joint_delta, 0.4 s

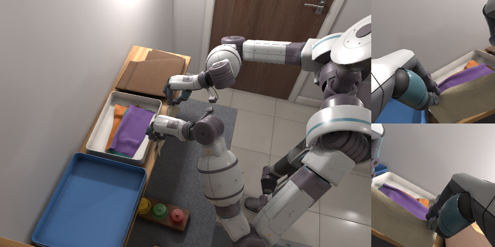R joints 73 19 -61 121 19 -104 69, 635 86 492, 35 7 -93, 94 0 35, 0, tips 20 44 153, 30 59 154, 8 58 153. L joints 42 45 -14 130 35 -88 38, 638 263 494, 36 -7 -93, -93 0 -36, 0, tips 19 -47 154, 30 -62 155, 6 -64 154. Torso joints 569. Base. Camera 420 898 1522, 10 -57 -82, -97 -23 4

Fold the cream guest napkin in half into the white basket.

R500500500497500503499501t504529488i499482491m500493496 L502498498497498501499500t506465485i498522490m501509496 B500500500
